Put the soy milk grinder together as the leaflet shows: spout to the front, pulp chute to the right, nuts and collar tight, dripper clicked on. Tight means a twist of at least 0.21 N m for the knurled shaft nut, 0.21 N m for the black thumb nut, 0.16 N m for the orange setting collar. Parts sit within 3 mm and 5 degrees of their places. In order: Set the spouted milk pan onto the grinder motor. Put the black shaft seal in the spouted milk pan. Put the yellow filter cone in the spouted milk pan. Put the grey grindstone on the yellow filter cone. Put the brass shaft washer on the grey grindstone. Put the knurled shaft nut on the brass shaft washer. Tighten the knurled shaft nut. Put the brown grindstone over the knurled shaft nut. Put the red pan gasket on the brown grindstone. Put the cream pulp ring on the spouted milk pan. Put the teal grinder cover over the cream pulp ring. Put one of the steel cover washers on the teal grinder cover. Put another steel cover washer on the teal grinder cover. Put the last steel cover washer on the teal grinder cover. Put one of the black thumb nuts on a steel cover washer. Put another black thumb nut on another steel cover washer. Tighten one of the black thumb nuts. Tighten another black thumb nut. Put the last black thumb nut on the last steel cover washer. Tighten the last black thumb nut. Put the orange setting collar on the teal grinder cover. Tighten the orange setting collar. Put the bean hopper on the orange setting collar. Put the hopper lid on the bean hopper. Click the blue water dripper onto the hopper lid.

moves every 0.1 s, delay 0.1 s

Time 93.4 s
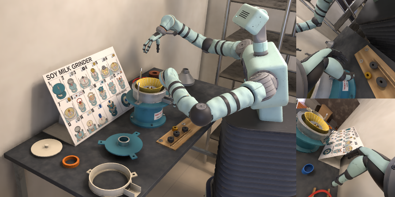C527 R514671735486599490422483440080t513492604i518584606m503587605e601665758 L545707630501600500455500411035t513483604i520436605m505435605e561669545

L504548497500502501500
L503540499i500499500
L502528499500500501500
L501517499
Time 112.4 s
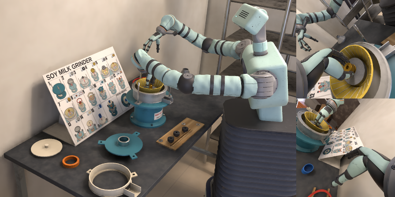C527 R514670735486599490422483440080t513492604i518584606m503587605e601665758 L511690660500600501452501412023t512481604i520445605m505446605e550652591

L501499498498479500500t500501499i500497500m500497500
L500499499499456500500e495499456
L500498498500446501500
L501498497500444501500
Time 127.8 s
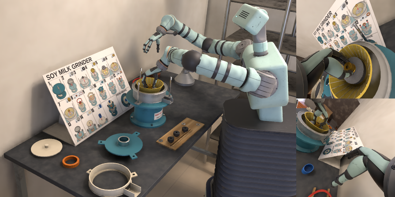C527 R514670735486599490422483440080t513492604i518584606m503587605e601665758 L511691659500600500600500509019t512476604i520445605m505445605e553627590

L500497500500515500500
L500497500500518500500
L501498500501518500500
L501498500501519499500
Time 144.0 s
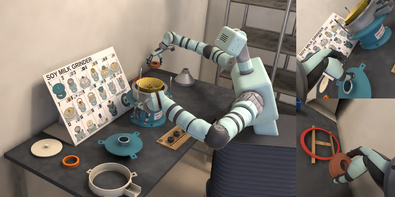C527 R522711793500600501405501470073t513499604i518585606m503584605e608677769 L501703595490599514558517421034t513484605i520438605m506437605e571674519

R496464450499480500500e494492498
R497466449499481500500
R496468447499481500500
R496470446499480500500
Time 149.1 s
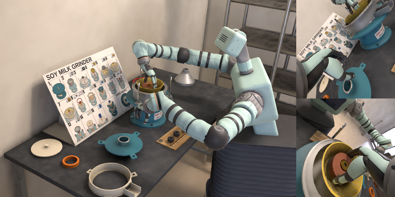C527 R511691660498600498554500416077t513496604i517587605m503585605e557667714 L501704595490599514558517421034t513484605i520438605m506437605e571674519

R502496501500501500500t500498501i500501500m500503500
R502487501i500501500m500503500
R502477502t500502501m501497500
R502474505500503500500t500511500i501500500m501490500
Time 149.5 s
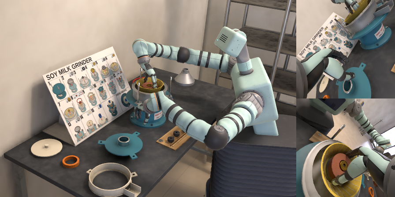C527 R511688660498600498553499415081t513494605i517588605m503588605e557663714 L501704595490599514558517421034t513484605i520438605m506437605e571674519

R503476511500507500500t500511500m500488500
R506482527499512500500t499509499m500488500
R508489544499516500500t499509499m500488500
R509496554499518499500t500512500i499500500m500488500
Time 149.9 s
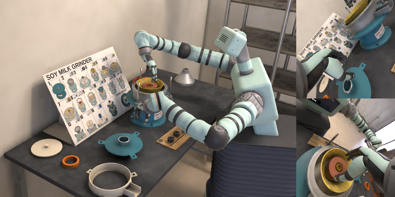C527 R512679669498600498541499409062t513506605i518588605m503574605e561662725 L501704594490599514558517421034t513484605i520438605m506437605e571674519

R509501557499518498500t500507500m500488500
R509506557499518499500t500505500m500495500
R509510557499517499500t500504500m500495500
R509513557499517499500t500503500
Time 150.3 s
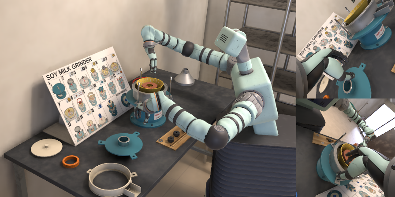C527 R515681694498600497514497401048t513515605i517588605m504563605e572667745 L501704595490599514558517421034t513484605i520438605m506437605e571674519

R509516555499516499500e527516528
R509518554499516499500t500499500i500498501
R508520553499516500500t501509498i500492502m500497499
R508522552500515500500t500500499i500498501m500499500
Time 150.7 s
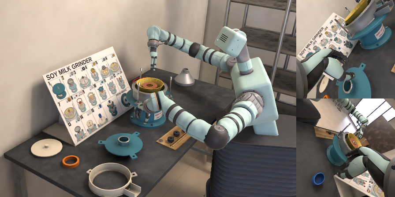C527 R517689718498600495488495401043t513517605i517586605m504560605e586674757 L501704595490599514558517421034t513484605i520438605m506437605e571674519

R509524552500515500500t500501500i500495499
R509525551499515500500i501495499
R508526550499515500500i500493499m500501500
R507528548500515500500i500491499
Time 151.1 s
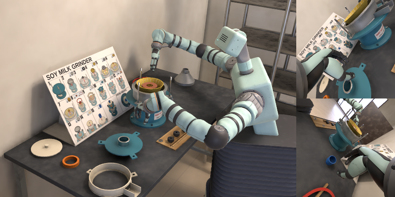C527 R520700742496600494466493406036t513519604i518577606m504559605e598678765 L501703595490599514558517421034t513484605i520438605m506437605e571674519

R508530547500514500500i500490499
R508531547500514500500i500489500
R507532546500515500500t500503500i500498500m500499500
R507534544500516500500t501514497i500494500m500495499
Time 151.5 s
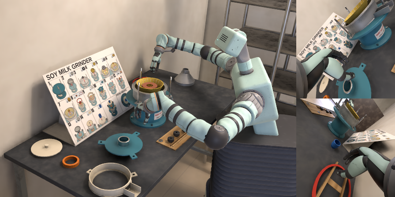C527 R522714763495600494446492416031t513519604i518565605m504560605e604682767 L501703595490599514558517421034t513484605i520438605m506437605e571674519

R507534541500515500500t500499500i500496500m500500501
R506527532500513501500i500495500m500501500
R504519521500512501500t499493501i500497500
R503509509
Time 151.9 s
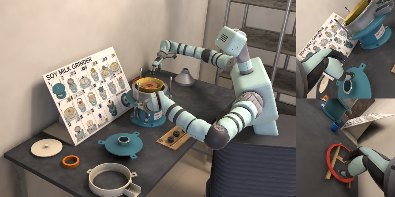C527 R524728780494600493429491430026t513521604i517561605m504559605e606687767 L501704595490599514558517421034t513484605i520438605m506437605e571674519

R501501502501502500500m500501500
R501498499
hold
R501499498
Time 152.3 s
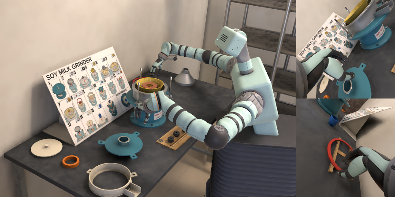C527 R524730781493600494426491433027t513520604i517560605m504560605e607687767 L501704595490599514558517421034t513484605i520438605m506437605e571674519

R500505498
R500511498
R501512498
R501510498
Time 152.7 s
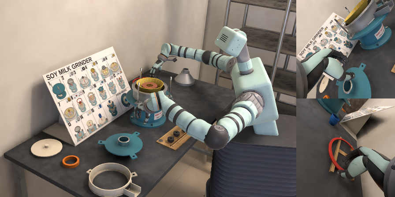C527 R524733781493600494426491433027t513520604i517560605m504560605e606689767 L501704595490599514558517421034t513484605i520438605m506437605e571674519

R501504499
hold
hold
Rt500502500i500498500m500497500
Rt500504500i500495500m500495500
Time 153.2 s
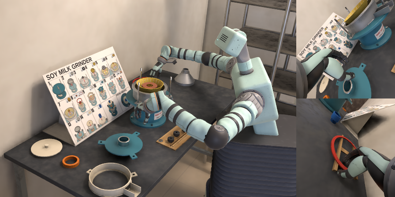C527 R524736781493600494426491433027t513520604i517560605m504560605e606690767 L501703595490599514558517421034t513484605i520438605m506437605e571674519

hold
Rt500504500i500495500m500495500
Rt500503500i500495500m500495500
Rt500503500i500495500m500495500
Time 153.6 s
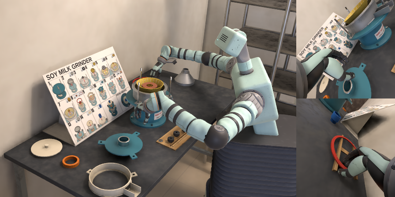C527 R524736781493600494426491433017t513524604i517554605m504554605e606690767 L501704595490599514558517421034t513484605i520438605m506437605e571674519

Rt500503500i500495500m500495500
Rt500504500i500495500m500495500
Rt500504500i500495500m500495500
Rt500504500i500495500m500495500
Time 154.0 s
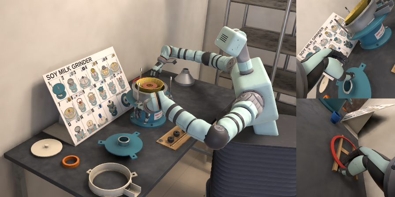C527 R524736781493600494426491433008t513527604i517548606m504548605e606690767 L501704595490599514558517421034t513484605i520438605m506437605e571674519

Rt500504499i500496499m500498499
Rt502516494i499489495m500495497
Rt503527487i499483491m501491495
Rt504530485i499481490m501490495
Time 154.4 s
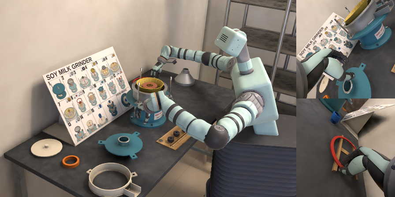C527 R524736781493600494426491433004t513529604i517546605m504546605e606690767 L501704595490599514558517421034t513484605i520438605m506437605e571674519

Rt503530485i499480490m500489494
Rt503529485
Rm500489494
hold
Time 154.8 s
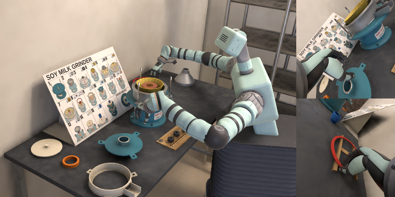C527 R524736781493600494426491433003t513530604i518546605m502546605e606690767 L501704595490599514558517421034t513484605i520438605m506437605e571674519

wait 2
R501498498
R501498497
R501497497
hold
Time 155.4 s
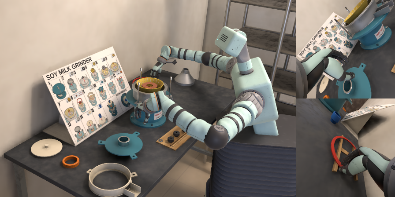C527 R524735780493600494426491433003t513530604i518546605m502546605e606690767 L501704595490599514558517421034t513484605i520438605m506437605e571674519

hold
R501487499
R501474499
R502467498
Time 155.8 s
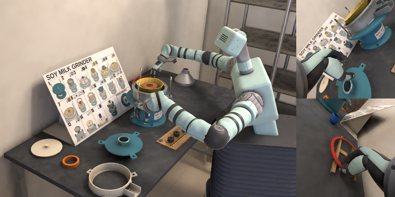C527 R524730780493600495426491433003t513530604i518546605m502546605e607687767 L501704595490599514558517421034t513484605i520438605m506437605e571674519

R503463496500499500500
R504457491500496500500e499486501
R506453485499495500500
R508452480499494500500
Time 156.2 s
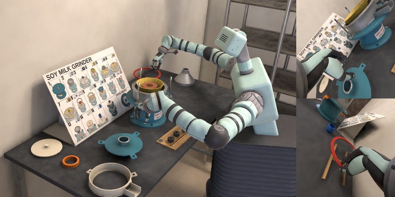C527 R525713777494600494429491430003t513530604i518546605m502546605e609680769 L501704595490599514558517421034t513484605i520438605m506437605e571674519

R509453475500493500500
R509456470499493500500
R508458467499493500500
R508460465499492500500
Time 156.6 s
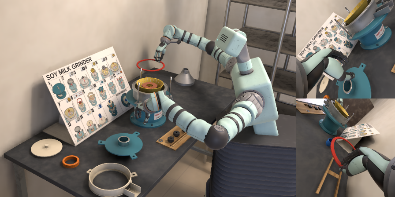C527 R529693765494600494437492423003t513530604i518546605m502546605e611672770 L501703595490599514558517421034t513484605i520438605m506437605e571674519

R507462463499491500500i498479489m503488494
R505464460499491500500
R503467458499491500500
R501469457499490500500m497490495
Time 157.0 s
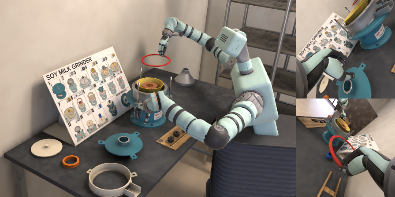C527 R531678748496600493448492415003t512530604i518545605m508546605e608667769 L501704595490599514558517421034t513484605i520438605m506437605e571674519

R499471455499490500500
R497474454499490500500
R496476453499489501500i499480489m498488493
R493479452499489501500
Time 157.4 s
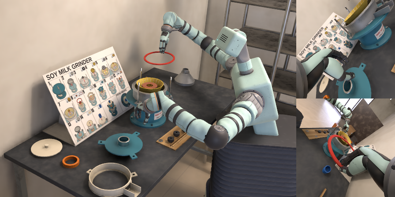C527 R530667728497600492462492408003t511530604i517545605m505547606e597665764 L501704595490599514558517421034t513484605i520438605m506437605e571674519

R490483452499489500500
R487487452500489500500
R485490451500489501500
R483494452499489501500
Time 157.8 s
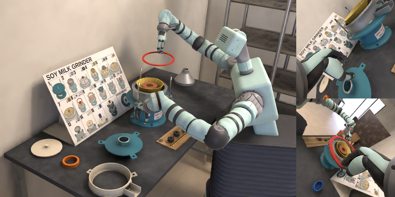C527 R524661706498600492478492403003t511530604i517545605m503547605e582662754 L501704595490599514558517421034t513484605i520438605m506437605e571674519

R480498454499489500500t506529485m502487493
R477504455499489500500
R476510459499489501500
R479515468499490501500m496489494
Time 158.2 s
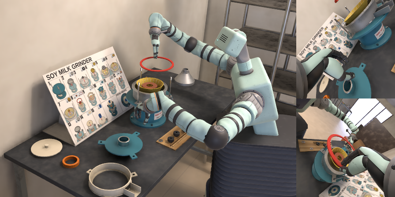C527 R515663686501600492496492400003t512530604i517545605m508546605e569660738 L501704595490599514558517421034t513484605i520438605m506437605e571674519

R484519479500492501500
R492522491500495501500
R499523498
R502522501t507529485m500488493
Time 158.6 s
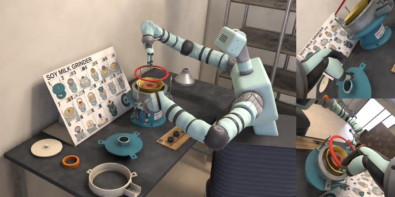C527 R510673680501600492504492400003t512530604i517545605m504547606e565664733 L501704595490599514558517421034t513484605i520438605m506437605e571674519

R502519502
R501511501
hold
Rt503529485m501491495
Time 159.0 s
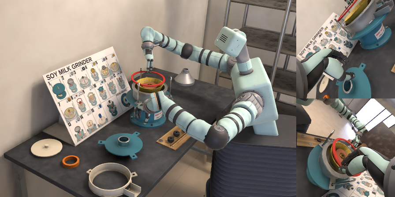C527 R510679680501600492504492400003t516530604i517546605m503544604e566668735 L501704595490599514558517421034t513484605i520438605m506437605e571674519

hold
hold
hold
R502499501
R502499502e498505497
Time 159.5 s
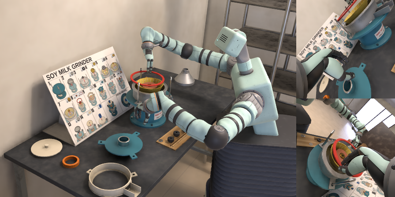C527 R510679680501600492504492400003t516530604i517546605m504544604e566668735 L501704595490599514558517421034t513484605i520438605m506437605e571674519

Rt501529485m500492496e498505497
hold
hold
hold
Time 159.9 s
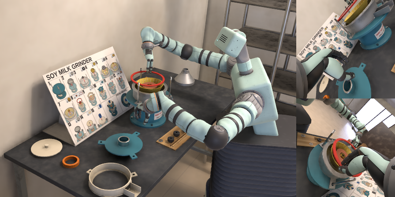C527 R510679680501600491504491400003t515530604i517546605m502545605e565669735 L501704595490599514558517421034t513484605i520438605m506437605e571674519

R505499499503500499500
R507500498506501498500
R508500497508501498500t501529485m502491495
R508502497508500498500
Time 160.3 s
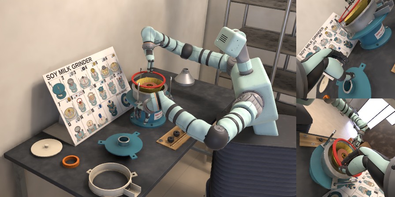C527 R512679680503600500503500400003t514530604i517546605m502545605e565667734 L501704595490599514558517421034t513484605i520438605m506437605e571674519

R506505498
R503507500501500499500
R501507501
R501506501
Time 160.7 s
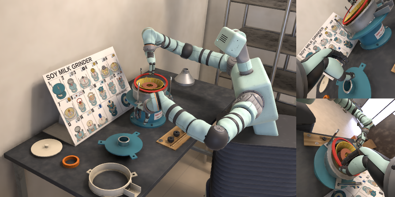C527 R513683679504600504503504400003t514530604i517546605m504545605e565668734 L501704595490599514558517421034t513484605i520438605m506437605e571674519

R502502500
R502499499
hold
hold
R499498500
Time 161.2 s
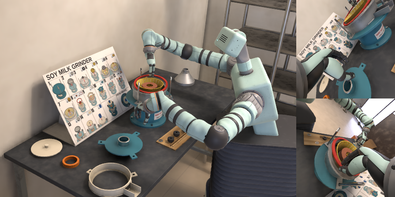C527 R514684679504600504503503400003t514530604i517546605m504545605e565668735 L501704595490599514558517421034t513484605i520438605m506437605e571674519

R497498500t500522490i500484492m500493496
Rt500508498i500494498m500497499
Rt500499500i501500500m500501500
Rt501499500i502501500
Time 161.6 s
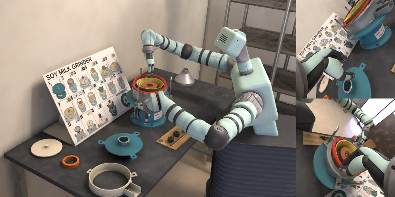C527 R512683679505600504503503400005t513529604i515547605m503546605e565668734 L501704595490599514558517421034t513484605i520438605m506437605e571674519

Rt501499500i501502500m500502500
R501499500t500498500i500502500m500502500
Rt500495500i500506500m500507500
Rt499493500i500508500m500508500
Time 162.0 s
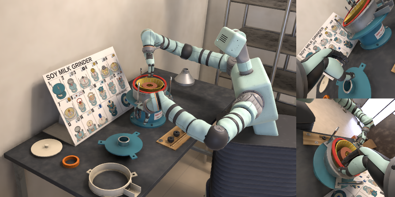C527 R512683679504600504503503400010t514527604i517549606m503548605e565668734 L501704595490599514558517421034t513484605i520438605m506437605e571674519

Rt499496500m500507500
Ri501503500
Ri501501500
hold
